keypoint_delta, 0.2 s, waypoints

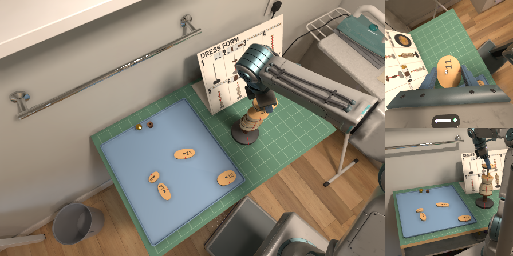R 243 597 344, 42 90 8, 16 1 -99, 58. Camera 893, 1 92 38, 100 -1 0

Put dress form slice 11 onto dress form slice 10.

R500529500502500490499500510
